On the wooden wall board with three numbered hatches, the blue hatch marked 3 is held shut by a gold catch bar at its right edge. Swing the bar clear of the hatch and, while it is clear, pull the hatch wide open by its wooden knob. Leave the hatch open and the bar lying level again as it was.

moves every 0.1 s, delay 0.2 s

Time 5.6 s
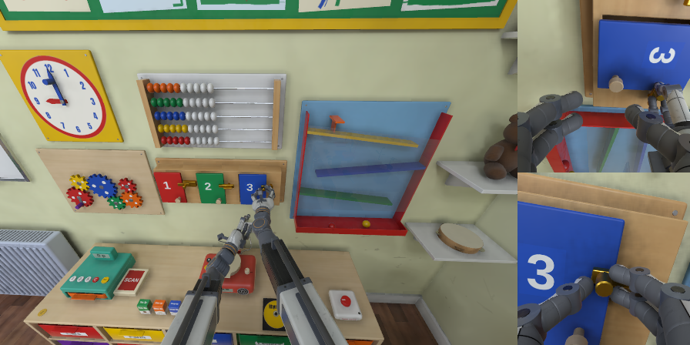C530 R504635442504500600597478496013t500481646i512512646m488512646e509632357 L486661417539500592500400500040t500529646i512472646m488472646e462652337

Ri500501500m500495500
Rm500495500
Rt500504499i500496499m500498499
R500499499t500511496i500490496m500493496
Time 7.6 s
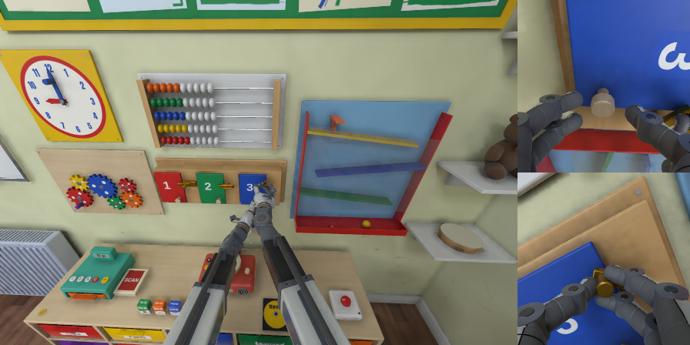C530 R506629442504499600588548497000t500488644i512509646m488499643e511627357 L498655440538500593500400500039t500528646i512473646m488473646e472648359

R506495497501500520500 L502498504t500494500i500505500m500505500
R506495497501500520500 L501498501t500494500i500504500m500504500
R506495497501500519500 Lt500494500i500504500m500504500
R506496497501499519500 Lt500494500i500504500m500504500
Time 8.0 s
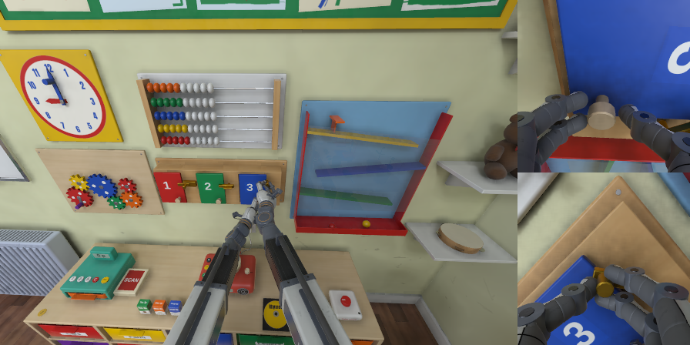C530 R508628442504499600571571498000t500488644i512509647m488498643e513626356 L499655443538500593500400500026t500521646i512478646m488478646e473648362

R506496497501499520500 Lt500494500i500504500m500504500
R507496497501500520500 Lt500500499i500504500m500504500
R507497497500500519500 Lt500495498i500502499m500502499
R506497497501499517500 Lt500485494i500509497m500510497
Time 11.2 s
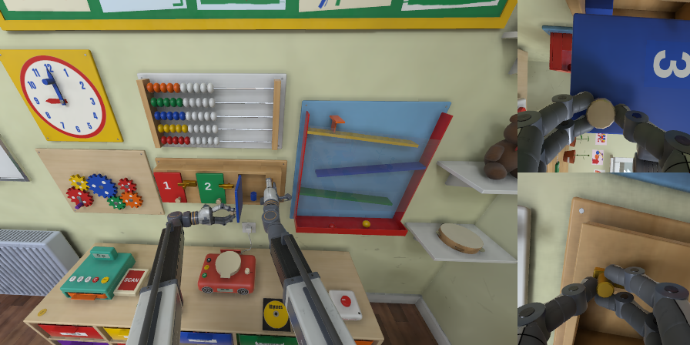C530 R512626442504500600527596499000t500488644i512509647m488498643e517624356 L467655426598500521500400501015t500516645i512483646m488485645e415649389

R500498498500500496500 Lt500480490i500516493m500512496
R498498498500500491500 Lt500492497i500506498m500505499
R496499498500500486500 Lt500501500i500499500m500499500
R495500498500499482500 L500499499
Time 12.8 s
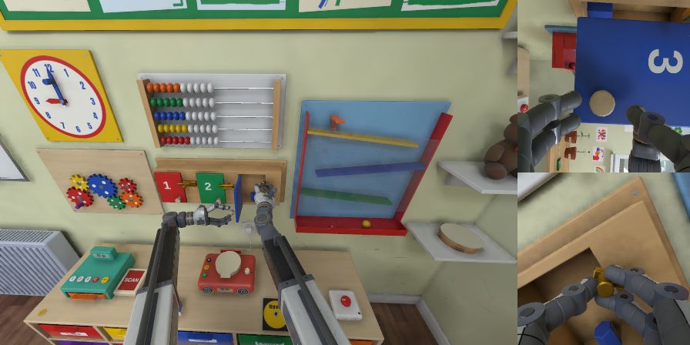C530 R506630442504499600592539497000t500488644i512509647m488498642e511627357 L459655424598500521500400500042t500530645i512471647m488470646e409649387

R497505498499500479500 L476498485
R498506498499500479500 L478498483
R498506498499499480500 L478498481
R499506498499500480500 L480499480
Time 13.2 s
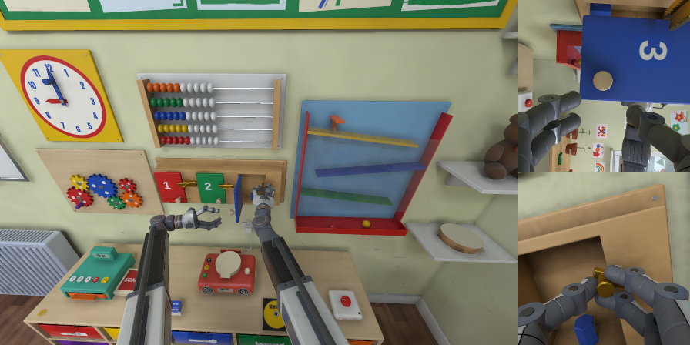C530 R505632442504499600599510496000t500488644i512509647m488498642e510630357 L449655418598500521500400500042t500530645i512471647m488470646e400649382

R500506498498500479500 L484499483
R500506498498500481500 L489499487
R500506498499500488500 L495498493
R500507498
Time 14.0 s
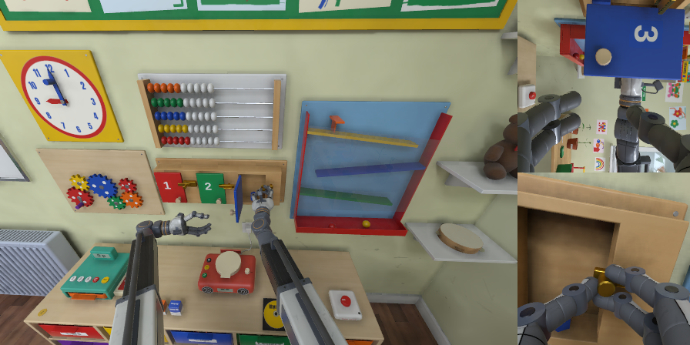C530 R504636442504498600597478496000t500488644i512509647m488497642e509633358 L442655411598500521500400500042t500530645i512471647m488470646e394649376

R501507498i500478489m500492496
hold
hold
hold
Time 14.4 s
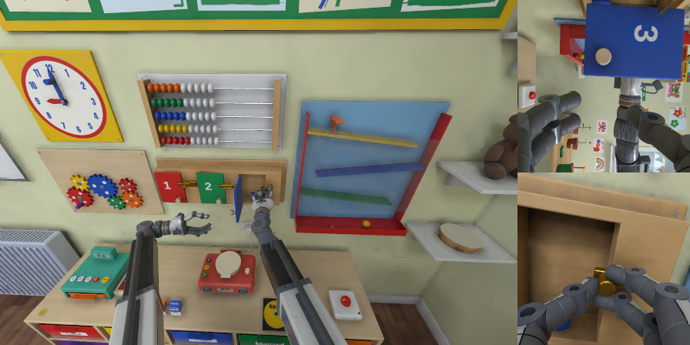C529 R504634443505498600597478495000t500489644i512510647m488496642e509631359 L441653412598500520500400500042t500530645i512471647m488470646e393648378

L501499500
hold
hold
R501505498t500517491i500481491m500496497
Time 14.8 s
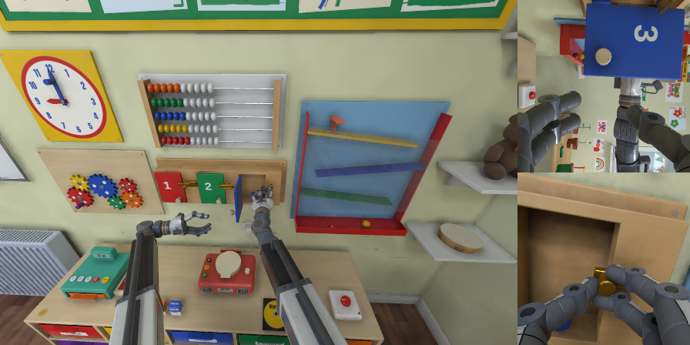C529 R504634443505498600597478495000t500489644i512510647m488496642e509631359 L441653412598500520500400500042t500530645i512471647m488470646e393648378

R501503498t500504497i500495496m500510502 L501499500
R501502498t500488501i500512499m500523504
R501501498t500482502i500518500m500530505
R501499497t500480502i500517499m500530504
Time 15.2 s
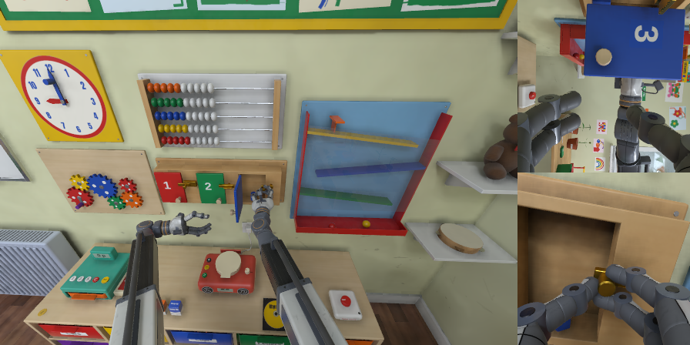C529 R504634443505499600597478495003t500487643i512513647m488501642e509631358 L441654412598500520500400500042t500530645i512471647m488470646e393648378

R500497496t500489501i500512500m500517502
R500498491t500497500i500504500m500507500 L501499499
R501499485m500501500 L501499499
R502499475
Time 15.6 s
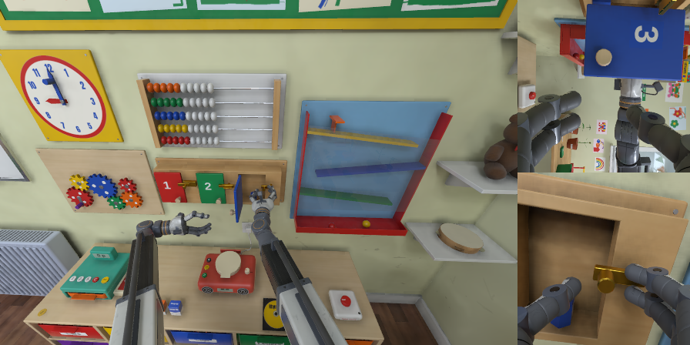C532 R505641437504500600597478496042t500470645i512529646m488529646e511637352 L443660408598500521500400500042t500530645i512471647m488470646e395655373

R503499467
R504499463
R506499462
R508499462
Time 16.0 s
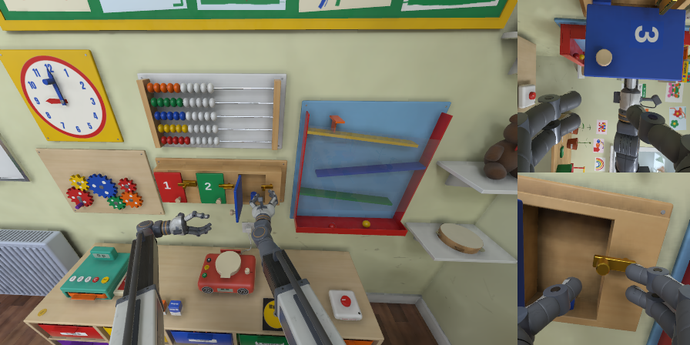C530 R505636428504500600597478496040t500471645i512528646m488528646e511632344 L442655411598500521500400500042t500530645i512471647m488470646e394649376

R510499464
R509499471
R507499480
R504499489
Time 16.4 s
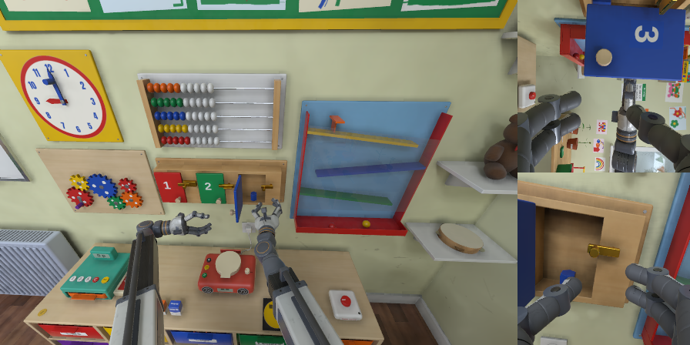C530 R508636414504500600597478496040t500471645i512528646m488528646e515632330 L442655411598500521500400500042t500530645i512471647m488470646e394649376

hold
hold
hold
hold
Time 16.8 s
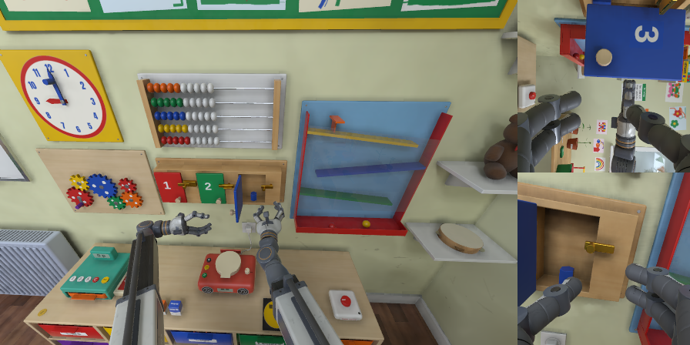C530 R509636412504500600597478496040t500471645i512528646m488528646e515632327 L442655411598500521500400500042t500530645i512471647m488470646e394649376

hold
hold
hold
hold
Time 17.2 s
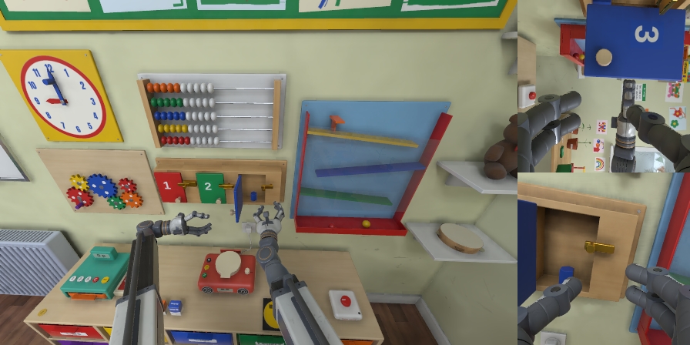C530 R509636412504500600597478496040t500471645i512528646m488528646e515632327 L442655411598500521500400500042t500530645i512471647m488470646e394649376

hold
hold
hold
hold
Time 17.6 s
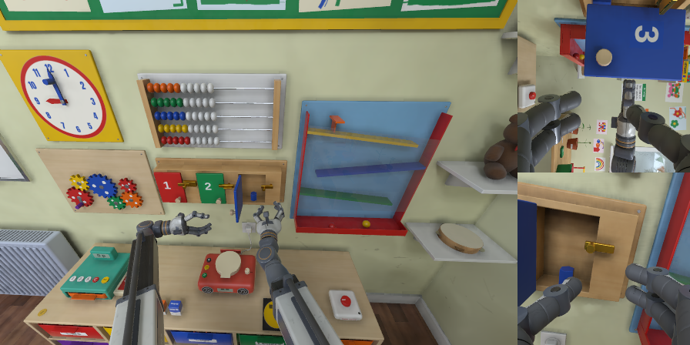C530 R509636412504500600597478496040t500471645i512528646m488528646e515632327 L442655411598500521500400500042t500530645i512471647m488470646e394649376

hold
hold
hold
hold
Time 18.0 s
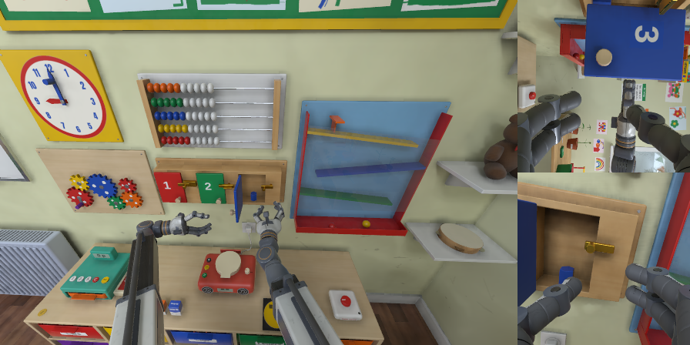C530 R509636412504500600597478496040t500471645i512528646m488528646e515632327 L442655411598500521500400500042t500530645i512471647m488470646e394649376

done
